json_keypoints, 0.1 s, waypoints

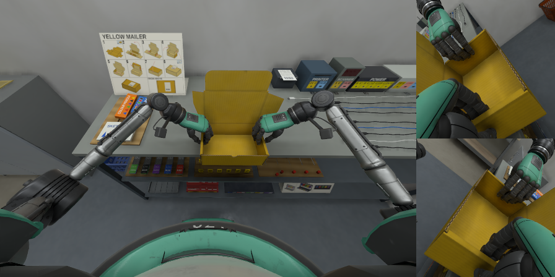R 413 -208 919, 0 10 -99, 2 99 10, 4, tips 15 36 124, 21 55 125, 4 56 126, -12 56 122, -27 58 109. L 417 23 915, -2 -10 -99, -2 99 -10, 5, tips 15 -38 123, 20 -57 125, 4 -58 125, -12 -59 122, -28 -61 109. Base. Head 0 50. Camera 102 -2 1360, 59 0 -80, 0 -100 0
{"right": {"points": [412.9, -220.5, 1038.3, 413.0, -220.1, 917.7, 413.6, -195.9, 920.2], "thumb": [15.1, 35.9, 124.2], "index": [20.6, 54.9, 125.4], "middle": [4.4, 55.7, 125.9], "ring": [-12.3, 56.5, 121.6], "little": [-27.2, 57.6, 109.2]}, "left": {"points": [418.9, 35.7, 1033.9, 416.7, 35.4, 913.2, 417.3, 10.9, 915.8], "thumb": [15.0, -38.2, 123.4], "index": [20.3, -57.5, 124.8], "middle": [4.2, -58.3, 125.0], "ring": [-12.2, -59.5, 121.7], "little": [-27.7, -61.0, 109.3]}, "base": [0.0, 0.0, 0.000], "head": [-0.001, 0.874]}

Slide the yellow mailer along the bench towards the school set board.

{"right": {"points": [413.4, -220.3, 1038.2, 413.9, -217.7, 917.8, 414.4, -197.9, 919.9], "thumb": [17.1, 56.2, 116.3], "index": [19.9, 43.2, 120.6], "middle": [4.1, 50.0, 122.7], "ring": [-11.8, 52.9, 120.1], "little": [-26.0, 55.5, 108.4]}, "left": {"points": [419.4, 37.9, 1033.6, 417.1, 34.9, 913.3, 417.8, 15.1, 915.4], "thumb": [17.0, -55.1, 116.8], "index": [20.2, -48.4, 121.4], "middle": [3.9, -53.2, 123.1], "ring": [-12.7, -57.7, 121.1], "little": [-26.7, -59.0, 108.3]}, "base": [25.2, 51.0, 0.001], "head": [0.001, 0.873]}
